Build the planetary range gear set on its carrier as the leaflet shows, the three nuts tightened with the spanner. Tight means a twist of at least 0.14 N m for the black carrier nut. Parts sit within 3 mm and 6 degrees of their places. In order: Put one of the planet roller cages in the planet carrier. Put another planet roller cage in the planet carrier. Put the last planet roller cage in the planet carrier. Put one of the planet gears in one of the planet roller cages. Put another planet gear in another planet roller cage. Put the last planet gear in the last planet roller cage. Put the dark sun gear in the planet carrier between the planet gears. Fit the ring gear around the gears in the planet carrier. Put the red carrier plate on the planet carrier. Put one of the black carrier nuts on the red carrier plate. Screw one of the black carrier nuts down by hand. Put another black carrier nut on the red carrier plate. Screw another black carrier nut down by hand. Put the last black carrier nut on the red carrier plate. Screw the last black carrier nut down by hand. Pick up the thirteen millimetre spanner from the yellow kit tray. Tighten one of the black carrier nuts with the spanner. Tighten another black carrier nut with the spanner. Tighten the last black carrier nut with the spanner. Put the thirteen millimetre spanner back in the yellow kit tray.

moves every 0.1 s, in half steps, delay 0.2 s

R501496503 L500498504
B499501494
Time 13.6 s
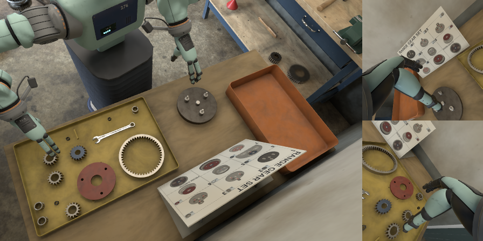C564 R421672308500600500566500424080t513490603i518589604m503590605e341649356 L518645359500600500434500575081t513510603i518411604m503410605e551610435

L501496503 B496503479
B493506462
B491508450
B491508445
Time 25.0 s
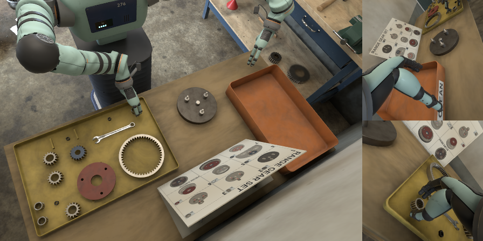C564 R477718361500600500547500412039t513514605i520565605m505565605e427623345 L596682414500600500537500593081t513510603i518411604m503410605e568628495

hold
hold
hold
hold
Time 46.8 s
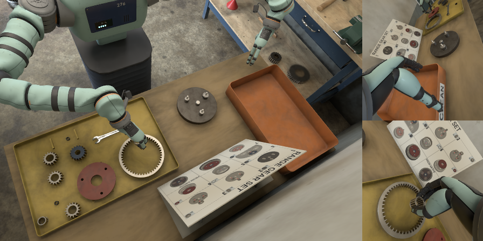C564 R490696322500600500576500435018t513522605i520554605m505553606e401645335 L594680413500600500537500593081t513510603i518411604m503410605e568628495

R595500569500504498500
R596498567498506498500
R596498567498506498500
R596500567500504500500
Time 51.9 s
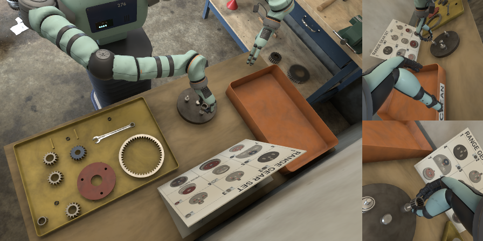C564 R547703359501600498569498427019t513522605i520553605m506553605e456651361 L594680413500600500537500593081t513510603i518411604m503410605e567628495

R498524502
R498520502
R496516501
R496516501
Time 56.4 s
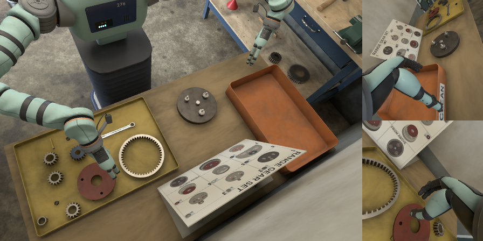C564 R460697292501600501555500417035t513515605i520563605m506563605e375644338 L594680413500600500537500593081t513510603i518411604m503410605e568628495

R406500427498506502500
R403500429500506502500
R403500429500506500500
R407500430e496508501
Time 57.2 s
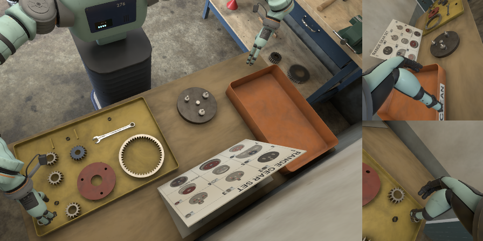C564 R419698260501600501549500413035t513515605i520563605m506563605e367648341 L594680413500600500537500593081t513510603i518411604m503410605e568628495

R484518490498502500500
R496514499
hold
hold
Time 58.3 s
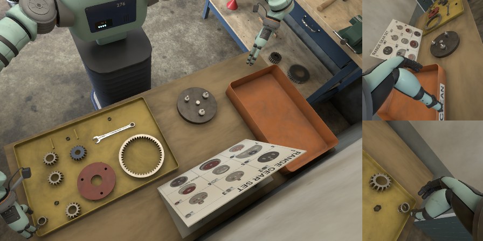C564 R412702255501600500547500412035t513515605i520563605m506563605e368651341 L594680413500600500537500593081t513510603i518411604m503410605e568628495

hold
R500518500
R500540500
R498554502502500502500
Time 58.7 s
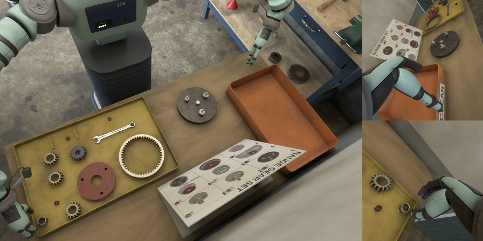C564 R412704255501600500547500412035t513515605i520563605m506563605e368651340 L594680413500600500537500593081t513510603i518411604m503410605e568628495

R500558502
R500548502
R500532502498500500500
R497514503
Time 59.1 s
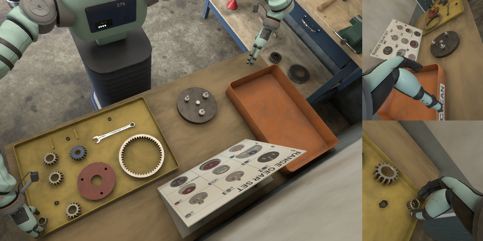C564 R413716254500600501547501412035t513515605i520563605m506563605e371657340 L594680413500600500537500593081t513510603i518411604m503410605e568628495

hold
hold
hold
Rt500504499i500498500m500498500
Rt500506499i500496500m500496500
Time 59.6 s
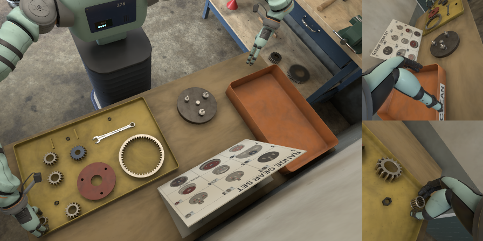C564 R412718255500600500547500412035t513515605i520563605m506563605e371659340 L594680413500600500537500593081t513510603i518411604m503410605e568628495

Rt500506500i500496500m500496500
Ri500496500m500496500
Rt500503500i500496500m500496500
Rt500504500i500496500m500496500
Rt500502500i500496500m500495500
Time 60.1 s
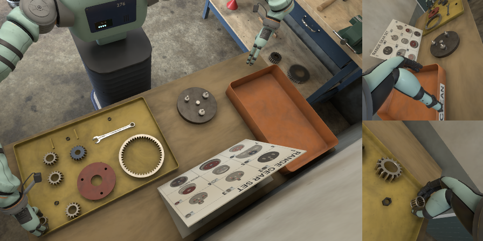C564 R412718255500600500547500412024t513522604i520558605m506558605e371659340 L594680413500600500537500593081t513510603i518411604m503410605e568628495

Ri500499500m500499500
Rt501508498i499497499m499497499
Rt501515495i499495498m499495497
R500494502t501517495i499493498m499493497
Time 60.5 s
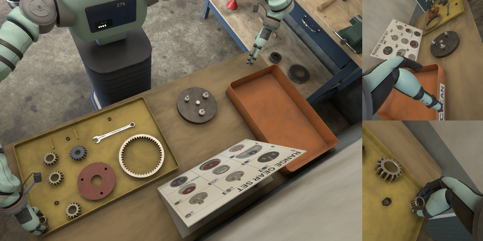C564 R412718255500600500547500412022t513522605i520556605m506556605e371659340 L594680413500600500537500593081t513510603i518411604m503410605e568628495

R500476502i499492498m500492497
R500452502
R501420504
R509402512
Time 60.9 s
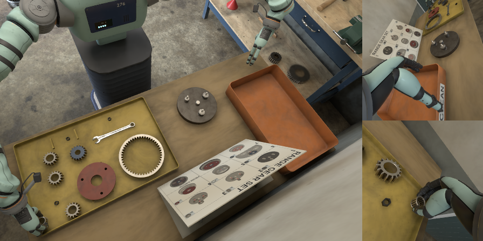C564 R412715254500600500547500412019t513524604i520555605m505556605e370656340 L594680412500600500537500593081t513510603i518411604m503410605e568628495

R532416538500502500500e484448507
R559444565500504500500
R576470579502506500500
R583490585502506500500
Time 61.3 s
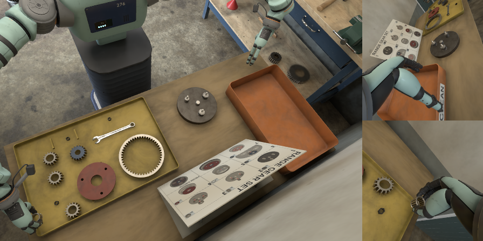C564 R418698260500600499546500411019t513524604i520555605m505556605e365645342 L594680413500600500537500593081t513510603i518411604m503410605e568628495

R585498587502504498500
R584498589502504498500
R584498589500506500500
R585498587500506500500
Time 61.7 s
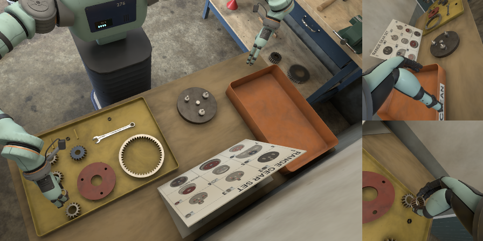C564 R436696278500600500543500410019t513524604i521555605m505556605e366642342 L594680413500600500537500593081t513510603i518411604m503410605e568628495

R585498587502504498500e550494481
R585498587502504498500e558490480
R583498587502504500500
R583498587500506500500
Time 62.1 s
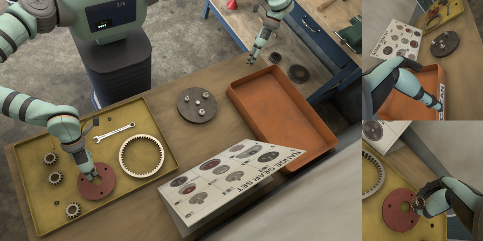C564 R455696298500600500539500408019t513524604i521555605m505556605e376641338 L594680413500600500537500593081t513510603i518411604m503410605e568628495

R582500589500506500500
R583498587502504500500
R583498587502504498500
R583498587500506498500
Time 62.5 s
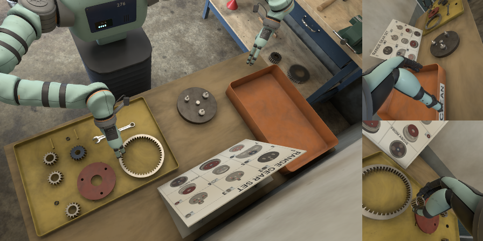C564 R474696317499600500535500406019t513524604i521555605m505556605e394640335 L594680413500600500537500593081t513510603i518411604m503410605e568628495

R581500586500506500500
R581500586500504500500
R581498586500504498500
R581498586500506498500
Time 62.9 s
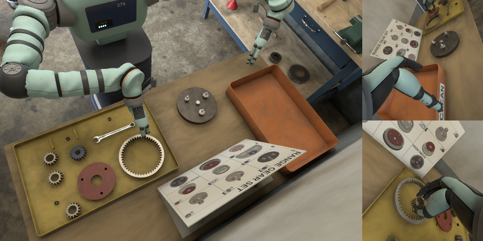C564 R493697336499600500531500405019t513524604i521555605m505556605e418638338 L595680413500600500537500593081t513510603i518411604m503410605e568628495

R581500586
R581500586500504500500
R579498584500506498500
R576498581500504498500
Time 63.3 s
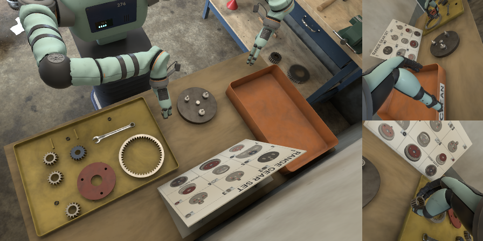C564 R512697355499600500527501404019t513524604i521555605m505556605e441636349 L595680413500600500537500593081t513510603i518411604m503410605e568628495

R564500570500504498500
R551502557
R531510534
R511516515
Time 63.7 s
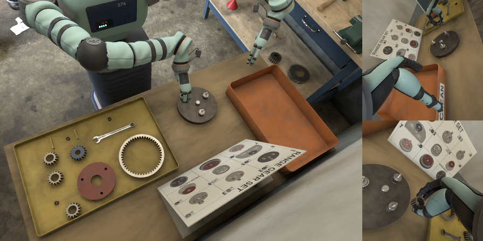C564 R528698372499600500523501403019t513524604i521555605m505556605e457637364 L595680413500600500537500593081t513510603i518411604m503410605e568628495

R501512504500500498500
hold
hold
hold
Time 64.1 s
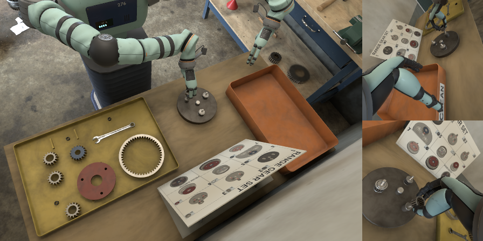C564 R531701375499600501523501403019t513524604i521555605m505556605e460639366 L594680413500600500537500593081t513510603i518411604m503410605e568628495

hold
R496496499
R494496499
R494496499
hold
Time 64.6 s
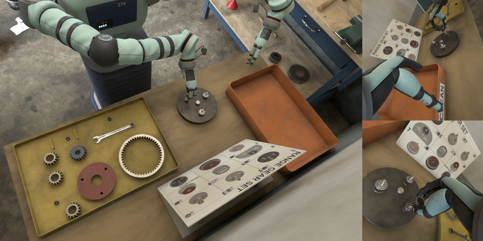C564 R531701375500600501523501403019t513524604i521555605m505556605e459639366 L595680413500600500537500593081t513510603i518411604m503410605e568628495

hold
R498508502497502497500
R499518504495500497500
R497524503
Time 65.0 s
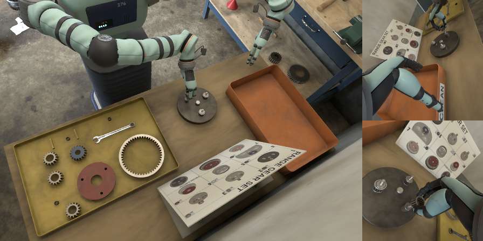C564 R531702374501600500523500403019t513524604i521555605m505556605e459639366 L594680413500600500537500593081t513510603i518411604m503410605e568628495

R498526500
R498524500
R496520501
R496518501
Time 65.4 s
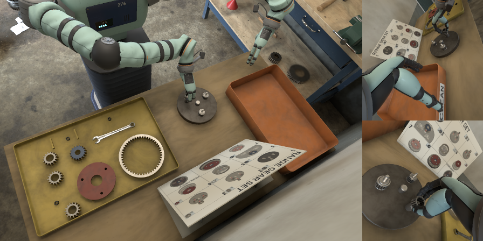C564 R531708375501600498523498403019t513524604i521555605m505556605e460643366 L595680413500600500537500593081t513510603i518411604m503410605e568628495

R498516502
R498514502
R496512499
R496508499
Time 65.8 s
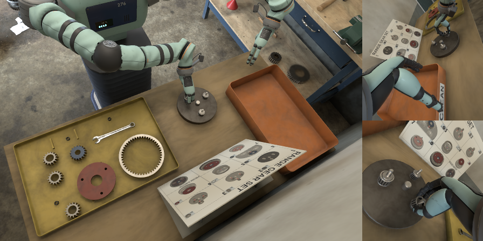C564 R531713375501600498523498403019t512524604i520555605m505556605e461646367 L594680413500600500537500593081t513510603i518411604m503410605e568628495

hold
hold
R498496502t501511497i498494498m500494498
Rt500504499i499498499m500498499
Rt500499500i500501500m500501500
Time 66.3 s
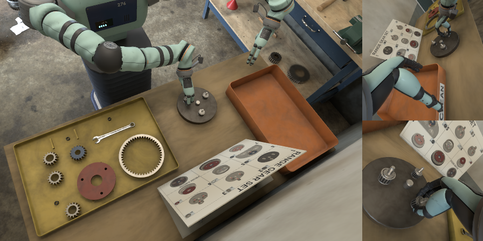C564 R531714375501600498523498403019t512524604i520555605m505556605e461647367 L594680413500600500537500593081t513510603i518411604m503410605e568628495

Rt500499500i501501500
Rt500499500i500502500m500502500
Rt500498500i500502500m500502500
Rt500494500i500506500m500506500
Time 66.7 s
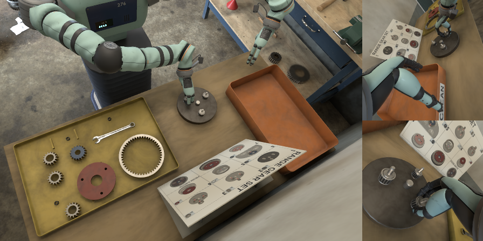C564 R531714375501600498523498403022t512522604i521557605m505557605e461647367 L594680413500600500537500593081t513510603i518411604m503410605e568628495

Rt501489500i500511500m500511500
Rt501484500i500515500m500515500
Rt500486500i500513500m500512500
Rt500491500
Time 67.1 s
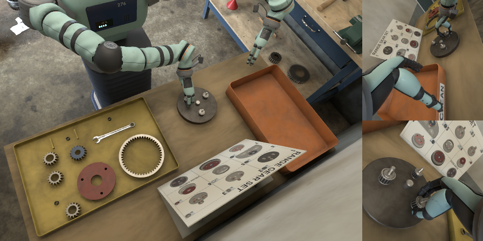C564 R531714375501600498523498403039t512514604i521565605m505566605e461647367 L594680413500600500537500593081t513510603i518411604m503410605e568628495

Rm500503500
hold
hold
hold
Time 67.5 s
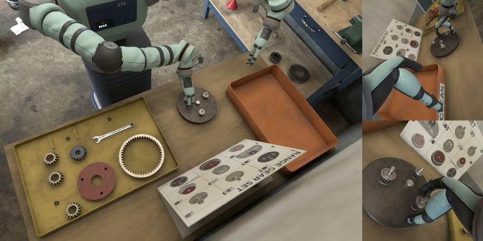C564 R531714375501600498523498403060t513503604i521576605m505576605e461647367 L594680413500600500537500593081t513510603i518411604m503410605e568628495

hold
R496492501
R496476501
R496454499
R489426493502502500500
R475410484
R443434462502504500500
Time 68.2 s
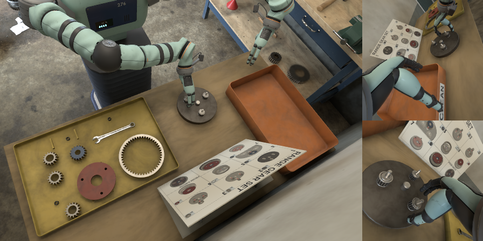C564 R531707374501600499523498403060t513503604i521576605m505576605e459640365 L595680413500600500537500593081t513510603i518411604m503410605e568628495

R413470441502506502500e429474433
R401490430502506502500
R400496428502506502500
R400498428500506502500
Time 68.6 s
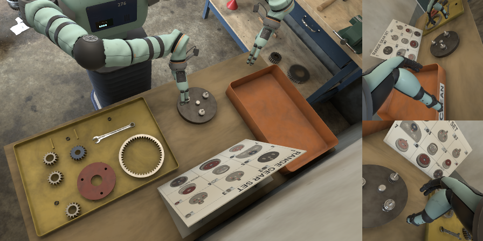C564 R517696365501600500520499402060t513503604i521576605m505576605e445632352 L594680413500600500537501593081t513510603i518411604m503410605e568628495

R399498430500506502500
R399498432500508502500e401502457
R399500430500508502500e396512462
R400500428500506502500e392510471
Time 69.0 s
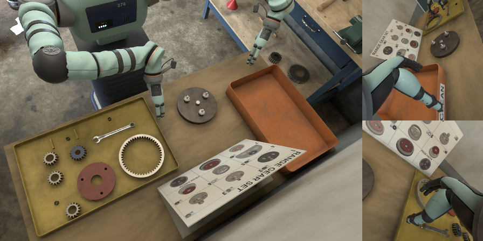C564 R496695349501600500516499401060t513503604i521576605m505576605e423631341 L594680413500600500537501593081t513510603i518411604m503410605e568628495

R397502429502506502500
R397500429502508502500
R399502430500506502500
R401500430500506502500
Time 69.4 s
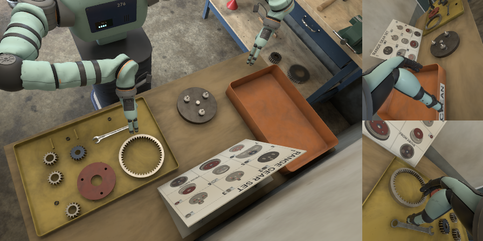C564 R474696333501600500511500401060t513503604i521576605m505576605e398632336 L594680413500600500537500593081t513510603i518411604m503410605e568628495

R401500432500506500500
R401500432500506500500
R401500430500508500500
R401500430
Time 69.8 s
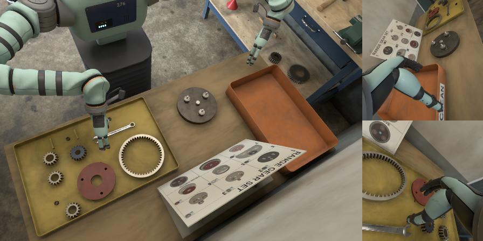C564 R452697317501600500507500400060t513503604i521576605m505576605e374635340 L594680413500600500537501593081t513510603i518411604m503410605e568628495

R403502431498506502500
R404502433498508502500
R408500436500506500500
R420502445500504500500
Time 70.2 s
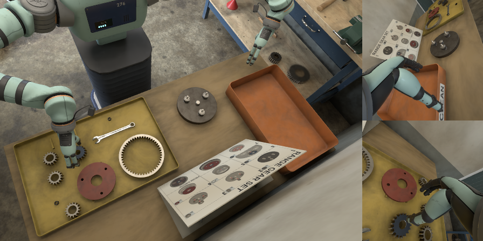C564 R431698302500600500502500400060t513503604i521576605m505576605e358635348 L594680413500600500537500593081t513510603i518411604m503410605e568628495

R438506459498504500500
R463514475
R482518490
R494512499
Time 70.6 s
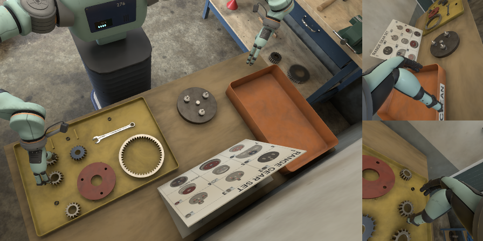C564 R415699290501600500499500400060t513503604i521576605m505576605e353636352 L594680413500600500537500593081t513510603i518411604m503410605e568628495

hold
R500498502
hold
hold
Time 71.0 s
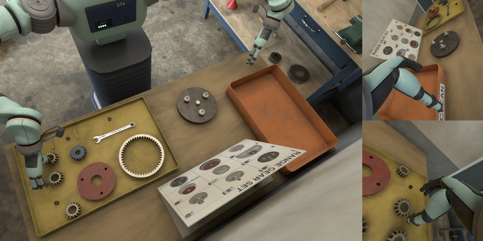C564 R414702289501600500499500400060t513503604i521576605m505576605e352637351 L594680413500600500537500593081t513510603i518411604m503410605e568628495

hold
R500498502
hold
R500498502
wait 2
R500518500
R500540498502500500500
R500554498e516520483
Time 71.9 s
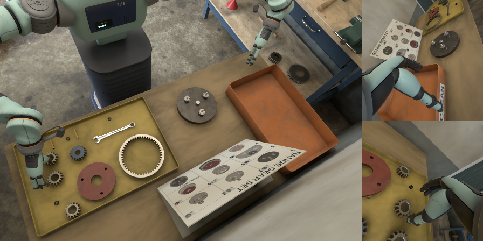C564 R415704289501600500499500400060t513503604i521576605m505576605e353637351 L594680413500600500537500593081t513510603i518411604m503410605e568628495

R502560498e518520484
R500550500
R498532502
R497514503
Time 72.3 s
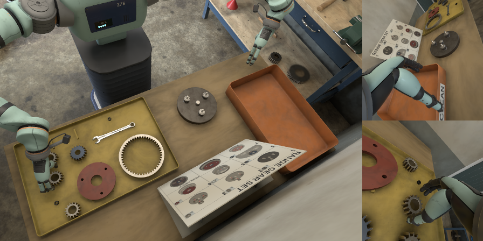C564 R415716289500600501499501400060t513503604i521576605m505576605e356642348 L594680412500600500537500593081t513510603i518411604m503410605e568628495

hold
hold
hold
Rt500503500i499496500m500497500
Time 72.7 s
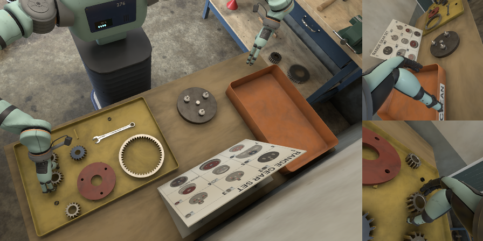C564 R415718289500600501499501400060t513503604i521576605m505576605e356643348 L594680413500600500537500593081t513510603i518411604m503410605e568628495

Rt500506500i499494500m500495500
Ri500494500m500495500
Rt500505500i500494500m500495500
Rt500505500i500495500m500495500
Ri500495500m500495500
Rt500504500i500495500m500495500
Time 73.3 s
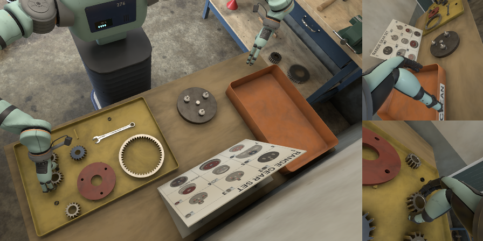C564 R415718289500600501499501400047t513509604i520568605m505570605e356643348 L594680413500600500537500593081t513510603i518411604m503410605e568628495

Rt500501500i500500501m500499500
Rt500508499i500498500m500497499
R500498502t501516498i499494499m500494498
R500494502t502521496i499490498m500491498
R500474500
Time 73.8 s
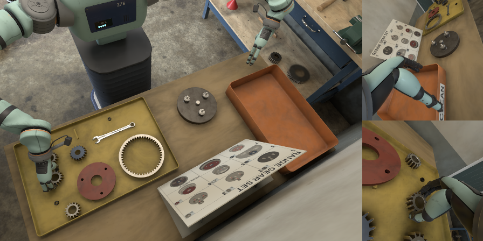C564 R415718289500600501499501400041t513512604i520565605m506566605e356643348 L594680413500600500537500593081t513510603i518411604m503410605e568628495

R500448500t501521496i500489498m499488498
R503416505t501520496
R513396513500496502500
R547414535500488500500
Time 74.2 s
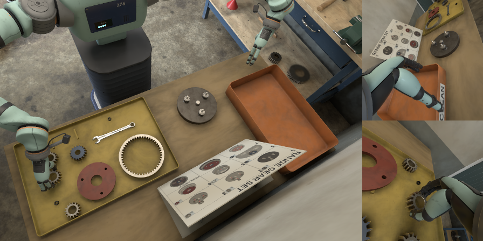C564 R415708289500600500499500400038t513513604i520564605m506565605e354639350 L594680412500600500537500593081t513510603i518411604m503410605e568628495

R582448556500482500500
R600476564500478500500
R605492569500476500500e552498469
R605496571500474500500
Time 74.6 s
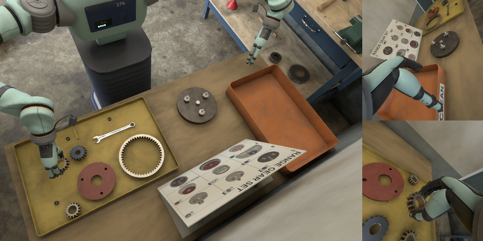C564 R431696299500600500512500401038t513513604i520564605m506565606e359635347 L594680413500600500537500593081t513510603i518411604m503410605e568628495

R602496573502474500500
R602496573502474498500
R603496571500476498500
R603496571500476498500
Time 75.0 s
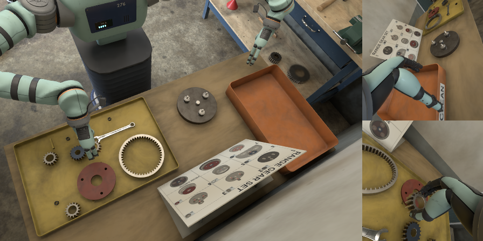C564 R454696315500600500531500405038t513513604i520564605m506565606e373636340 L594680413500600500537500593081t513510603i518411604m503410605e568628495

R603496571500474500500e595502481
R603498571500474500500e597500487
R603498571500476498500
R603498571500476498500
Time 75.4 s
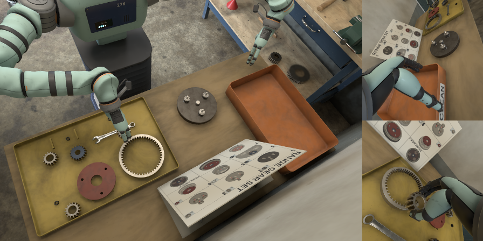C564 R478696330499600500548500412038t513513604i520564605m506565606e394636336 L594680413500600500537500593081t513510603i518411604m503410605e568628495

R601498570500474498500
R601498570500474498500
R601498568500474498500
R603498569500474498500
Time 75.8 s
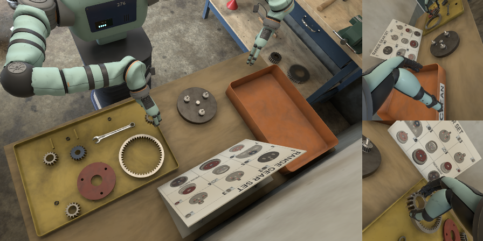C564 R501696346499600500564501423038t513513604i520564605m506565606e417638338 L595680413500600500537500593081t513510603i518411604m503410605e568628495

R603498571501476496500
R601498570501476496500
R601498568498474498500
R602498566498474498500
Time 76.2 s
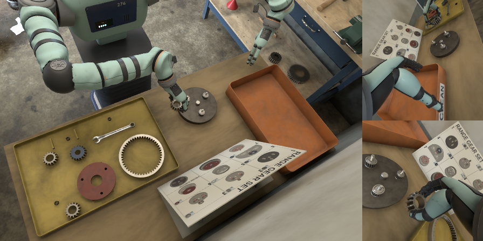C564 R524697362499600501577501437038t513513604i520564605m506565606e438642346 L595680413500600500537500593081t513510603i518411604m503410605e568628495

R596498565501476496500
R584498556501480496500
R568500544499484496500
R541510528499490496500
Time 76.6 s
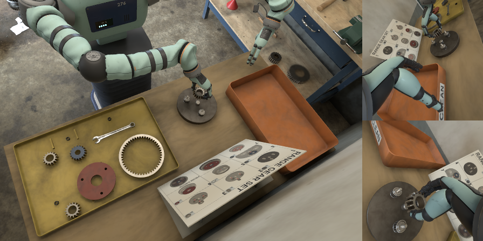C564 R546698376498600501587502452038t513513604i520564605m506565606e456647361 L595680413500600500537500593081t513510603i518411604m503410605e568628495

R516518512
R502510500500498498500
R498500498
hold
